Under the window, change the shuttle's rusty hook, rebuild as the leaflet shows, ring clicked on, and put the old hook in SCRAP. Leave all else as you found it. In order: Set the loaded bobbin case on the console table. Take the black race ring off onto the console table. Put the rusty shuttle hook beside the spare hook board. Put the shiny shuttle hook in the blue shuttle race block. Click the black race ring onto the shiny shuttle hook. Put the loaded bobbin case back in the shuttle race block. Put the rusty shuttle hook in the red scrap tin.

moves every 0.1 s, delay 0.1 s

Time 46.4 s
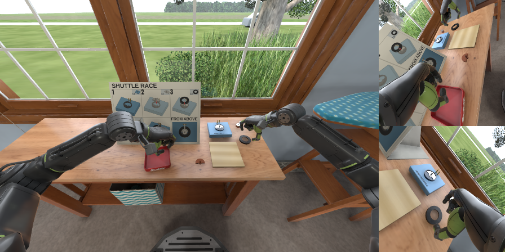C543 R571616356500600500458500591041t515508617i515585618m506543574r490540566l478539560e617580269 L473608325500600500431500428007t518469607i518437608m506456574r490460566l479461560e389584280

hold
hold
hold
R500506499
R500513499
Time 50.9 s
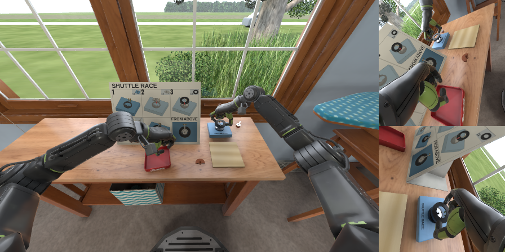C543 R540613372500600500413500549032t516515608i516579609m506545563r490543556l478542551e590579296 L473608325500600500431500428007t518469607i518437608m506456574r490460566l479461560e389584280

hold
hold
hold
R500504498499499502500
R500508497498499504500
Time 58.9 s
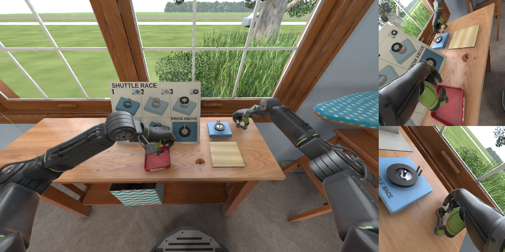C543 R570626383500600500458500591019t517523607i517571608m506544574r490540566l478539560e599582289 L473607325500600500431500428007t518469607i518437608m506456574r490460566l479461560e389584280

Ri501495500
Rt500501500i501495500
Rt500502500i500495500
Rt500503500i500495500
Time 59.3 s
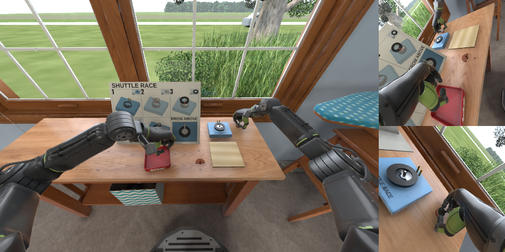C543 R570626383500600500457500591011t517527607i518564608m506544574r490540566l478539560e599582289 L473607325500600500431500428007t518469607i518437608m506456574r490460566l479461560e389584280

Ri500499500
Rt500501499i500498499
Rt501503497i501496497m500500497r500500497l501500498
Rt500505497i501494497
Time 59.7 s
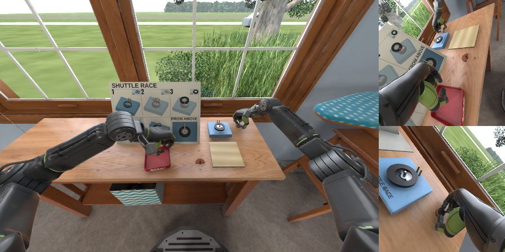C543 R570625383500600500457500590009t517529607i518562608m506544574r490540566l478539560e599582289 L473607325500600500431500428007t518469607i518437608m506456574r490460566l479461560e389584280

Rm500500497r500500497l501500497
Rt500505498i501492497m500500497r500500497
Rm500500497r500500497l501500497
Rm500500497r500500497
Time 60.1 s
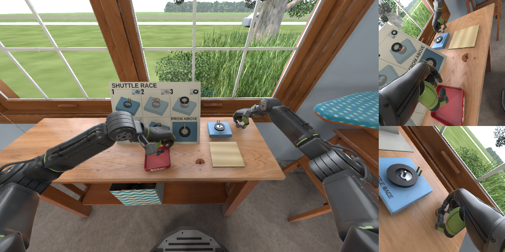C543 R570625383500600500457500591008t518530606i518562608m506544570r490540562l479539557e599581289 L473607325500600500431500428007t518469607i518437608m506456574r490460566l479461560e389584280

hold
Rm500500497r500501497l500500498
R500497499
R500492499m500500497l500501498
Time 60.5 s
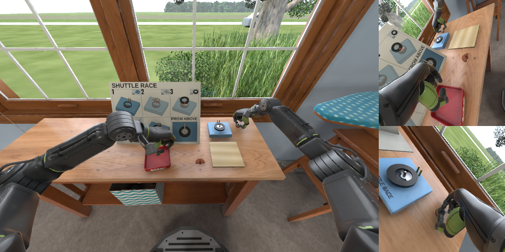C543 R570625383500600500457500590008t518530606i518562608m506544566r490540559l479539553e599581289 L473607325500600500431500428007t518469607i518437608m506456574r490460566l479461560e389584280

R500485500
R499478500m500501498r499501499l500501499
R496472498500499500500
R490469496500496500500
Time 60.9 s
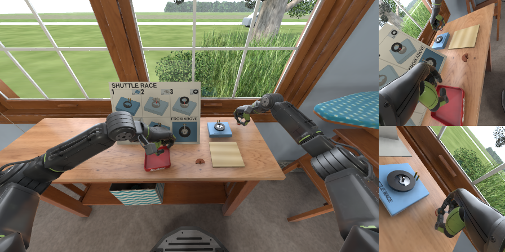C543 R570619383500600500457500590008t518530607i518562608m506545563r490541557l479540552e599579289 L473607325500600500431500428007t518469607i518437608m506456574r490460566l479461560e389584280

R483474494500491500500t499505498i502492496r500501499l500501499
R477487492500487500500
R474495491500484500500
R473498491500483500500
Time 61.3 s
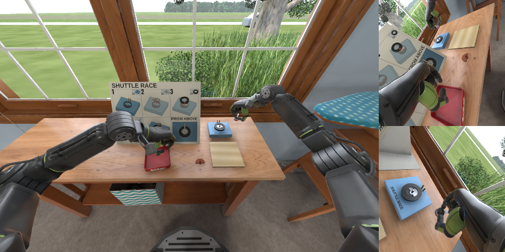C543 R562610380500600500444500583008t518530607i518562608m506545563r490542556l478541551e599576291 L473607325500600500431500428007t518469607i518437608m506456574r490460566l479461560e389584280

R472498490500483500500
R471498490500484500500
R473498490500484500500
R473498490500483500500
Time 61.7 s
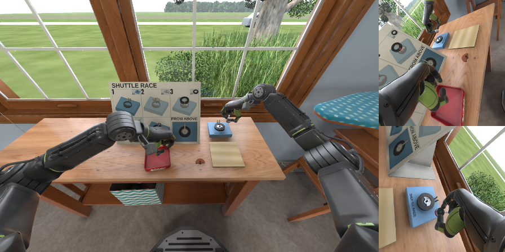C543 R550610376501600500425500566008t518530607i519562608m506545563r490542556l478542551e595577293 L473607325500600500431500428007t517469607i518437608m506456574r490460566l479461560e389584280

R478499492500485500500
R484500494500489501500
R489501495499493501500
R492502496e498497502
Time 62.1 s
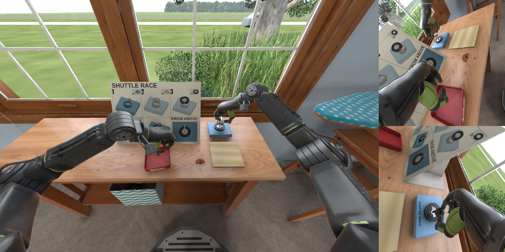C543 R542610374500600500413500550008t518530607i519562608m506545563r490542556l478542551e591578296 L473607325500600500431500428007t517469607i518437608m506456574r490460566l479461560e389584280

R495503498e500498500
R499502499e500501499
R500502499
R500500499
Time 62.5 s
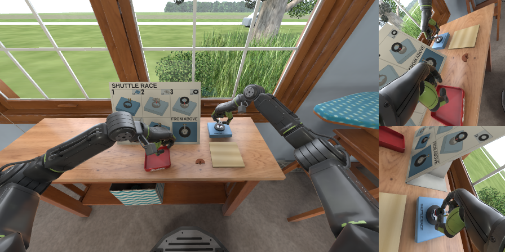C543 R540612373500600500413500549008t518530607i519562608m506545563r490542556l478542551e590578296 L473608325500600500431500428007t518469607i518437608m506456574r490460566l479461560e389584280

hold
hold
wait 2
R500499499501495499500
R500499499501490499500
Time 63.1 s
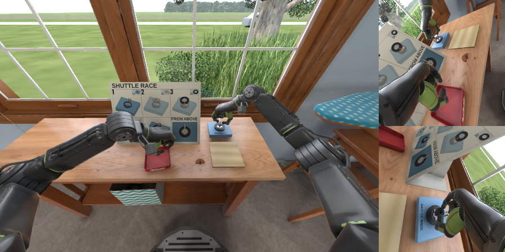C543 R540612373500600500412500548008t518530607i519562608m506545563r490542556l478542551e590578296 L473608325500600500431500428007t518469607i518437608m506456574r490460566l479461560e389584280

R500499499500488500500
R500499500499488500500
R500499500500488500500
R499499499500488500500
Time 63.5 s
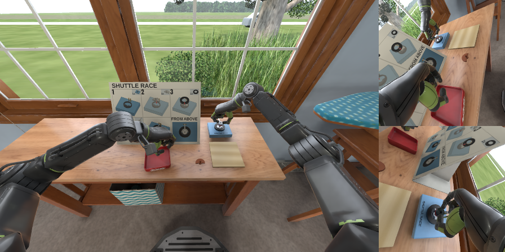C543 R540612373500600500405500531008t518530607i519562608m506545563r490542556l478542551e586577299 L473608325500600500431500428007t518469607i518437608m506456574r490460566l479461560e389584280

R500501499500493499500
R500501499
R501503499
R501504499
